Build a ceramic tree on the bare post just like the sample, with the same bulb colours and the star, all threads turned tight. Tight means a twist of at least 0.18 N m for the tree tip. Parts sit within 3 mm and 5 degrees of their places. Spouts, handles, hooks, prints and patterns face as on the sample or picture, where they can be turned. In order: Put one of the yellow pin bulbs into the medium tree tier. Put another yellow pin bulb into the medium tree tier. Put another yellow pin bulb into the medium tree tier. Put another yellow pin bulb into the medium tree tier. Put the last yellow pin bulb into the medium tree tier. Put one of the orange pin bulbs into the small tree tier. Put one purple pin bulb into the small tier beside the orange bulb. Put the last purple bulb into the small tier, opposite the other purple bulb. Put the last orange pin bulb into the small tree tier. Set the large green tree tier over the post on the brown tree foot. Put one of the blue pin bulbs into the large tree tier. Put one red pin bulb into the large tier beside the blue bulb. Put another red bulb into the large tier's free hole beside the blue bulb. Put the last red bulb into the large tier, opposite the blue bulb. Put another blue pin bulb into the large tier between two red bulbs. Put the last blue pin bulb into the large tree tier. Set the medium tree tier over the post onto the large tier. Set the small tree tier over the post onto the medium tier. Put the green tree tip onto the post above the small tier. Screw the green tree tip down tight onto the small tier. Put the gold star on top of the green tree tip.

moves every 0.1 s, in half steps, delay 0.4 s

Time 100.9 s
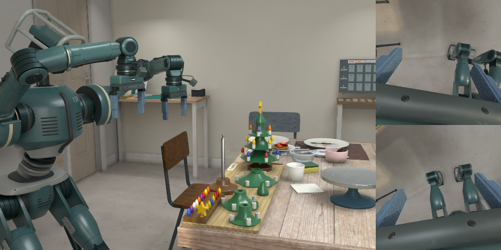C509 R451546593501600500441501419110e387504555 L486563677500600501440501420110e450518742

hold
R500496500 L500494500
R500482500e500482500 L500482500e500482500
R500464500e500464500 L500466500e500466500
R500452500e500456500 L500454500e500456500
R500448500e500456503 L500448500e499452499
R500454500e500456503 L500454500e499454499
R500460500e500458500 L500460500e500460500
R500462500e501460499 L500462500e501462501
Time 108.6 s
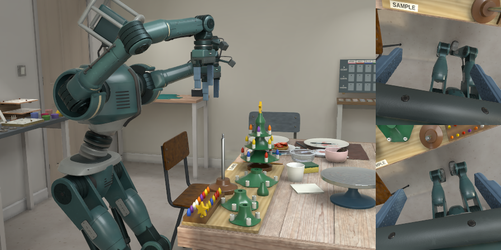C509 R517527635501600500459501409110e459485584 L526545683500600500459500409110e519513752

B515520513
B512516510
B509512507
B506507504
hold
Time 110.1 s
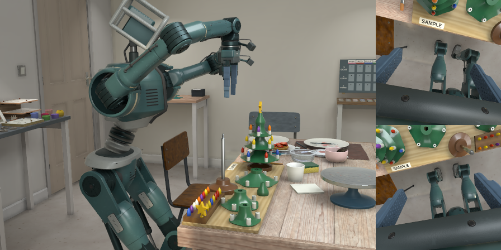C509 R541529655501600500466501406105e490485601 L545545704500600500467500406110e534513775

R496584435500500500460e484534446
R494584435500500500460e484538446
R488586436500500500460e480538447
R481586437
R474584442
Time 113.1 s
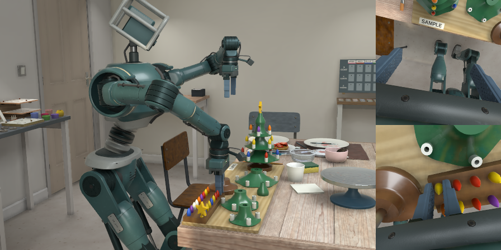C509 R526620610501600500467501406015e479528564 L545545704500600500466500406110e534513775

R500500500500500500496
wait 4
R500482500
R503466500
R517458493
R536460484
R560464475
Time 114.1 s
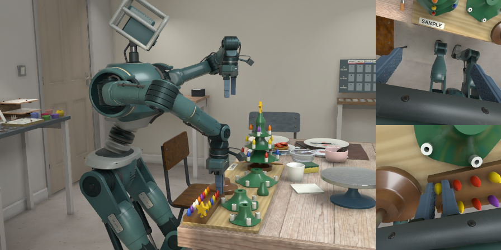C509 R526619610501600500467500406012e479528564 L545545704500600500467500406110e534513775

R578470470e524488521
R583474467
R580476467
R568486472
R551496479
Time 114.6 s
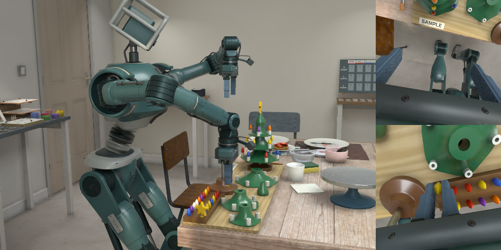C509 R536609605501600500467501406012e479524564 L545545704500600500467500406110e534513775

R530506487
R512514495
hold
hold
hold
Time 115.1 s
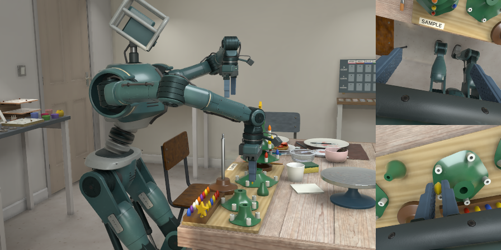C509 R554604598501600500467501406012e487525571 L545545704500600500467500406110e534514775

R500514500
R499528499
R499530499
R500524500
R500514500
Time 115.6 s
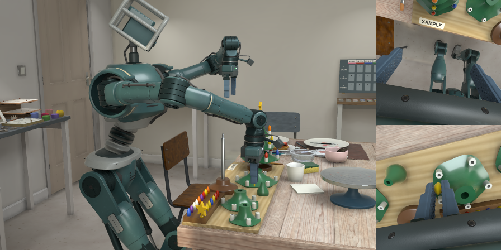C509 R555606597501600500467500406012e488526572 L545545704500600500466500406110e534514775

hold
hold
hold
R500502500
R500506500
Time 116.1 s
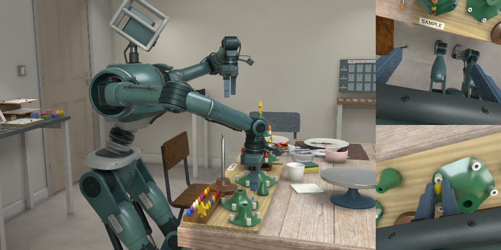C509 R555613597501600500467500406012e489530572 L545545704500600500467500406110e534514775

R500510500
R500510500
R500510500
R500512500
R500512500
R500512500
R500510500
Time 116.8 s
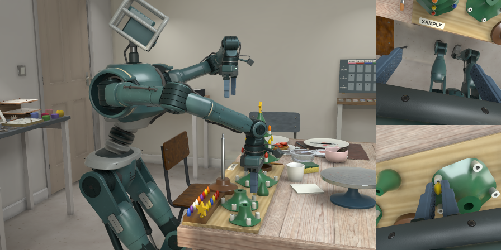C509 R555614597501600500467500406012e489531573 L545545704500600500467500406110e534514775

hold
hold
R500502500500500500510
R500502500500500500504
R500496500
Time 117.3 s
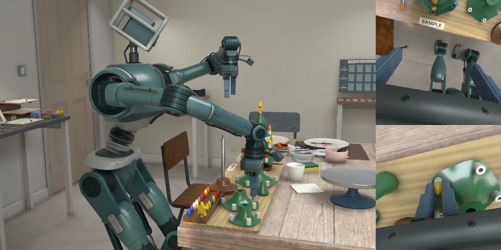C509 R555617597501600500467500406012e490532573 L545545704500600500467500406110e534514775

R501476499
R497460500
R483456504
R465462509e476462479
R440474513
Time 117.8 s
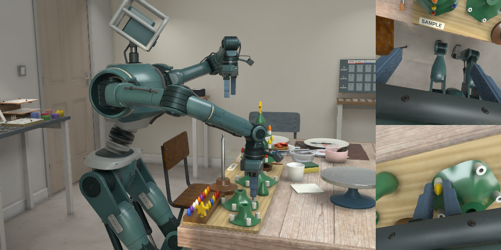C509 R555617597501600500467500406016e490532573 L545545704500600500467500406110e534514775

R417488517
R408500519
R408504519
R408508519
R413508519
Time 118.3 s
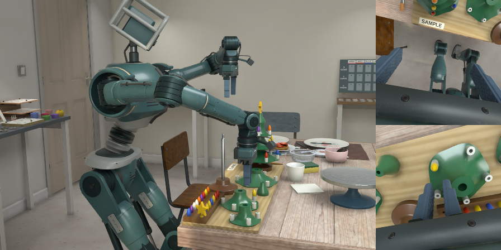C509 R547607599501600500467500406016e484524568 L545545704500600500466500406110e534513775

R426514517e471500482
R445516513e481500488
R469520507e493506496
R489518503e501506501
Re503502500
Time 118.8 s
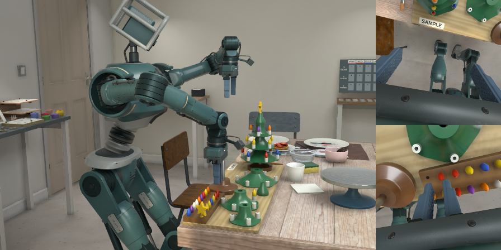C509 R522608605502600500467501406016e471522559 L545545704500600500467500406110e534513775

hold
hold
hold
R500512497
R499524499
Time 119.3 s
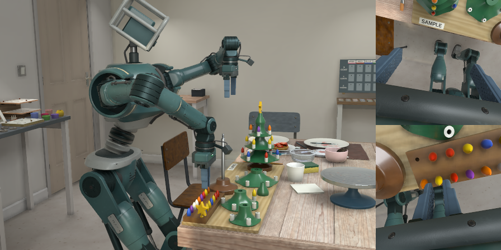C509 R514612607501600500467501406016e469523557 L545545704500600500466500406110e534513775

R500530500
R500528500
R500518500
R500510500
R500504500
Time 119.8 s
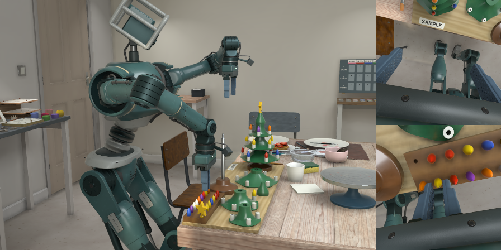C509 R514615606501600500467500406016e470524558 L545545704500600500467500406110e534513775

hold
hold
R500500500500500500494
hold
R500500500500500500495
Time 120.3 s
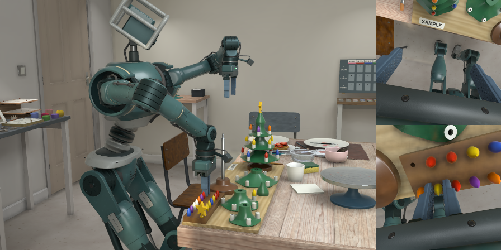C509 R514620606501600500467500406016e471527558 L545545704500600500467500406110e534513775

hold
R500500500500500500496
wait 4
R500482500
R501464499
R512454492
R526454483500502500500
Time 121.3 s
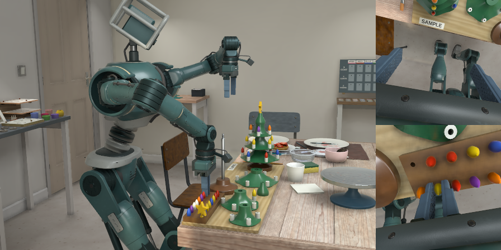C509 R514620606501600500467500406012e471527558 L545545704500600500466500406110e534513775

R546460469500504500500
R566468457500504500500
R575476449500504500500e518488513
R579482447500504500500
R582488447499506499500
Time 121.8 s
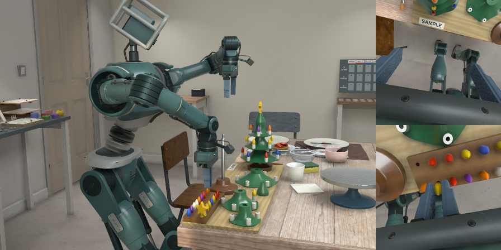C509 R517611605501600500467501406012e468522557 L545545704500600500466500406110e534513775

R579494450
R571504454500504500500
R560514460500504500500
R544528469499504499500
R529536480
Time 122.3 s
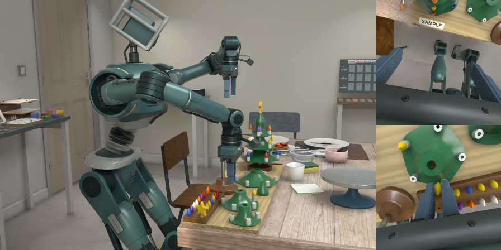C509 R537604591501600500462501407012e474521561 L545545704500600500467500406110e534513775

R515534489
R505524497
R500512500
hold
hold
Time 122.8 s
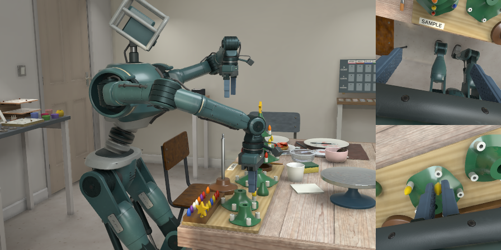C509 R551609581501600500460500409012e482528566 L545545704500600500466500406110e534513775

hold
R500502500
R499506499
R499508499
R501510499
R500510500
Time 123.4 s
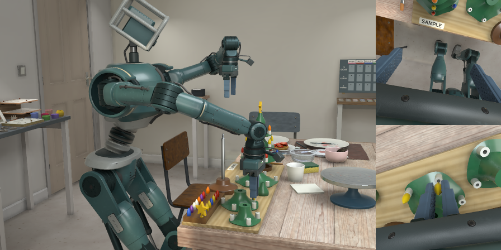C509 R552613581501600500460500409012e483530567 L545545704500600500467500406110e534513775

R500510500
R500512500
R501512501
R500512500
hold
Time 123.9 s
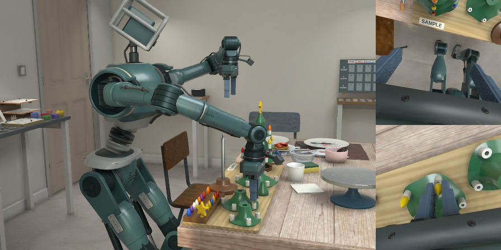C509 R552615580501600500460500409012e483531567 L545545704500600500467500406110e534513775

R500502500
hold
hold
R500500500500502500510
R500500500500502500504
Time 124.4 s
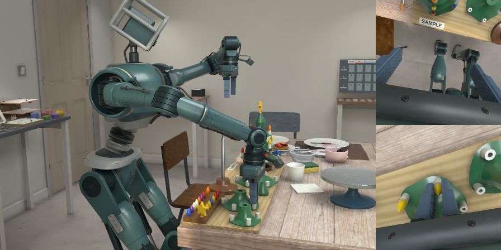C509 R552618580501600500460500409012e484532567 L545545704500600500467500406110e534513775

R500492500500500500500
R500472500
R495458503
R478456507e479464484
R457464512
R432480519
R412494523
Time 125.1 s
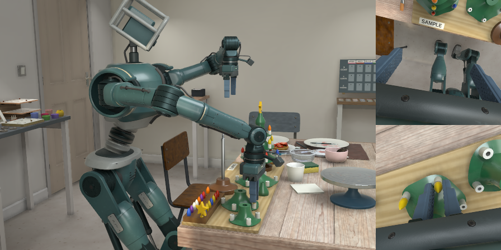C509 R552615580501600500459500409016e483531567 L545545704500600500467500406110e534513775

R405504525
R411510525
R423514523e455494478
R444518517
R471520509
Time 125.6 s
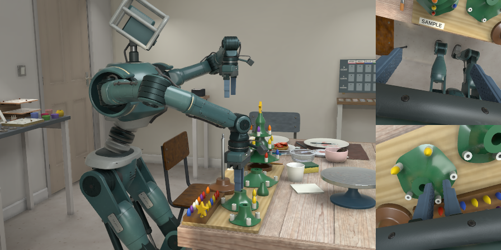C509 R537607585502600500459500409016e472523559 L545545704500600500466500406110e534513775

R489518503
hold
R500502500
hold
hold
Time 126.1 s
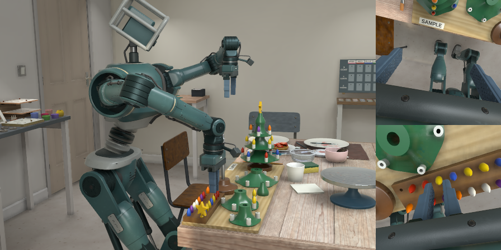C509 R520611590502600500459500409016e462523554 L545545704500600500467500406110e534513775

R500512500
R500524500
R500528500
R500526500
R500518500e497522497
R500510500e497518497
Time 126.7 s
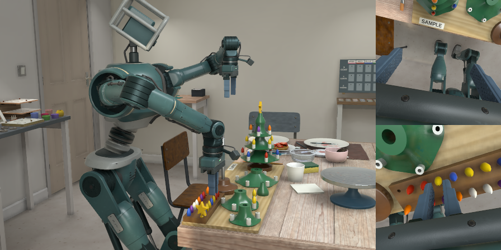C509 R519614590501600500459500409016e463524554 L545545704500600500467500406110e534513775

R500504500e499508499
Re500502500
hold
R500500500500500500494
hold
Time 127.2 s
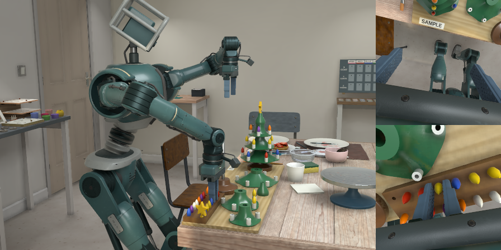C509 R519619590501600500459500409016e464529554 L545545704500600500466500406110e534513775

R500500500500500500495
hold
R500500500500500500496
hold
hold
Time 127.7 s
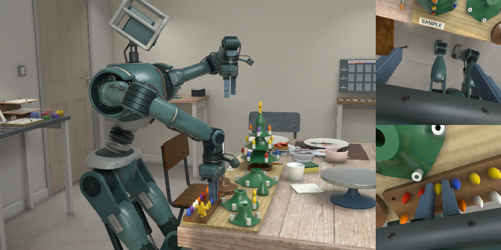C509 R519620590501600500459500409012e464529554 L545545704500600500467500406110e534513775

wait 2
R500482500
R501466499
R512462489
R529466480
R548476465
R561484456
R557494460
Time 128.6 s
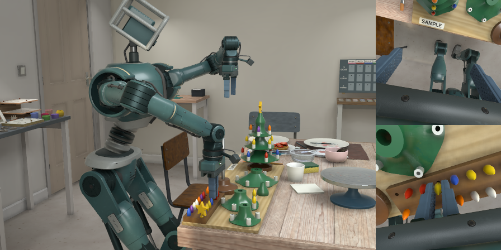C509 R520615590501600500459500409012e462527554 L545545704500600500466500406110e534513775

R544504469
R526512480
R511514491
R501510499
hold
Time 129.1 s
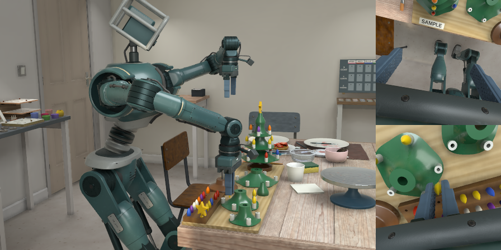C509 R533610580501600500459500409012e467526556 L545545704500600500467500406110e534513775

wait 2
R500502500
R500506500
R500510500
R500512500
R500512500
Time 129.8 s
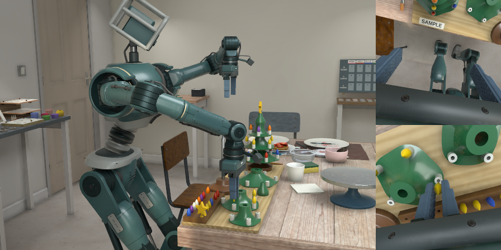C509 R535612578501600500459500409012e469528557 L545545704500600500467500406110e534513775

R500510500
R500510500
R500512500
R500512500
hold
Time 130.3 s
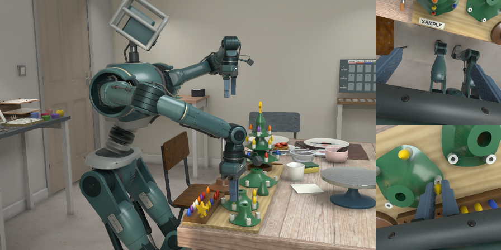C509 R535615578501600500459500409012e470529557 L545545704500600500467500406110e534513775

hold
hold
hold
hold
hold
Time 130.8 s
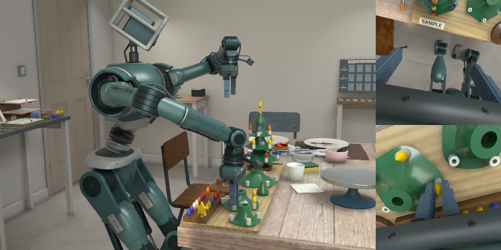C509 R535617578501600500459500409012e470531558 L545545704500600500467500406110e534513775

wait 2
R500500500500500500510
R500500500500500500504
R500492500
R500472500
R493462499
R477466498
R455476497
R432486495
R423496496
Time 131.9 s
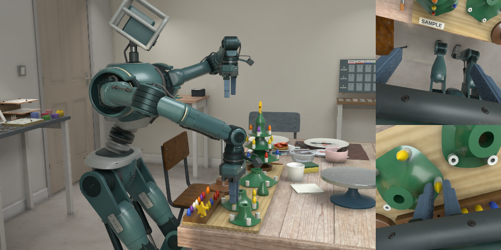C509 R535615578501600500459500409016e469529557 L545545704500600500467500406110e534513775

R433506497
R453514498
R476518500
R492516500
hold
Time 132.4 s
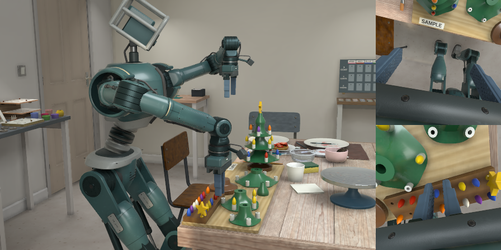C509 R521609577502600500459500409016e456527552 L545545704500600500466500406110e534513775

hold
hold
R500512500
R500524500
R500528500
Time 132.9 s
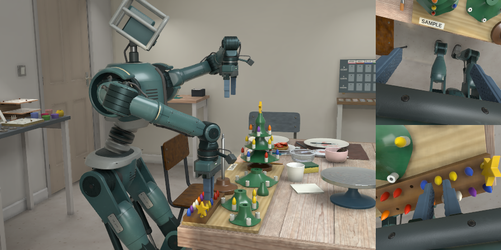C509 R515613577501600500459500409016e451528550 L545545704500600500467500406110e534513775

R501526499e509504502
R500520500e509500502
R500510500
hold
hold
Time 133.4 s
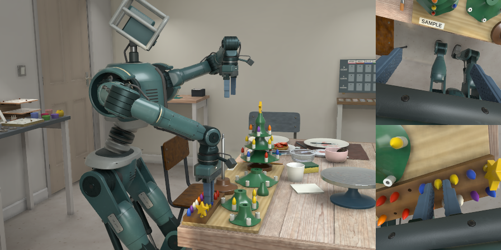C509 R515617577501600500459500409016e452530550 L545545704500600500467500406110e534513775

R500500500500500500494
hold
R500500500500500500495
hold
hold
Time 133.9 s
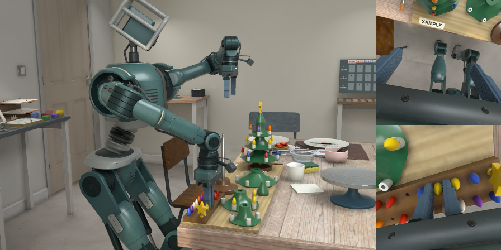C509 R515619577501600500459500409016e453530551 L545545704500600500467500406110e534513775

hold
R500484500
R501464501
R508454509
R518456522
R535470542
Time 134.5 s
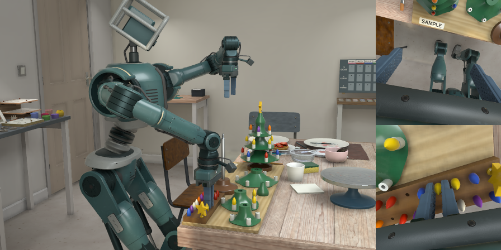C509 R515619577501600500459500409012e453530551 L545545704500600500466500406110e534513775

R547484558
R547500561
R540512552
R524518530
R511518512e520504510
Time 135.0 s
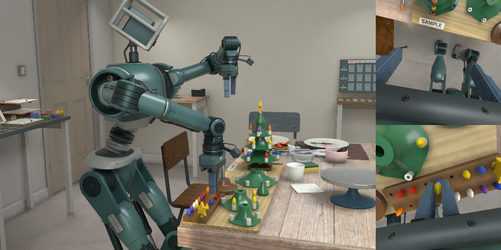C509 R520609584501600500459500409012e456526552 L545545704500600500467500406110e534513775

R504512504e507498504
hold
hold
hold
hold
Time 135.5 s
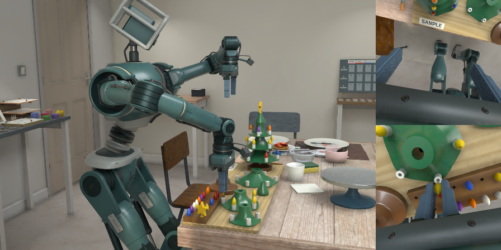C509 R528612593501600500459500409012e469527557 L545545704500600500466500406110e534513775

R500504500
R500508500
R500510500
R500512500
R500512500
R500510500
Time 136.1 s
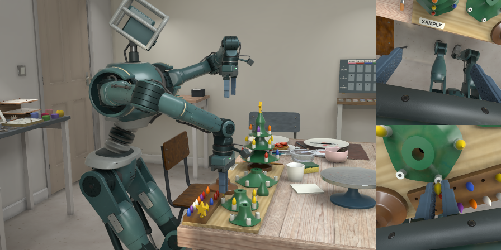C509 R528613593501600500459500409012e469527557 L545545704500600500467500406110e534513775

R500510500
R499512501
hold
R499504499
hold
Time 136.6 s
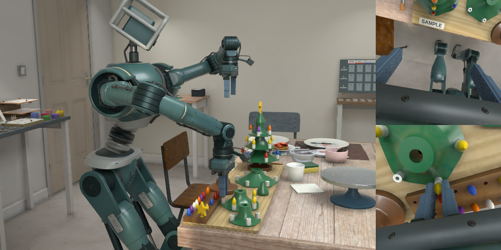C509 R528616593501600500459500409012e470529558 L545545704500600500466500406110e534513775

hold
R500500500500500500510
R500500500500500500504
hold
R500486500
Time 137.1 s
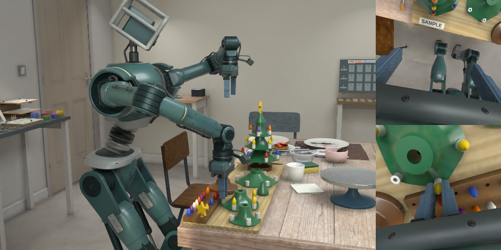C509 R528617593501600500459500409012e470530558 L545545704500600500466500406110e534513775

R500468500
R494456489
R483452474
R466468448
R452490425
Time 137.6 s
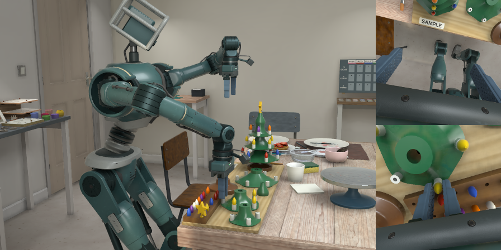C509 R528616593501600500459500409016e470529557 L545545704500600500467500406110e534513775

R446506419
R451516426e429502480
R466522448
R483522474
R492516491
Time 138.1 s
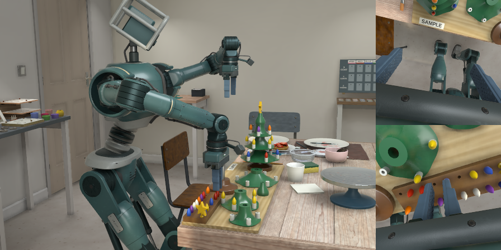C509 R521607583501600500459500409016e457526552 L545545704500600500467500406110e534513775

R497508497
R500502500
hold
hold
hold
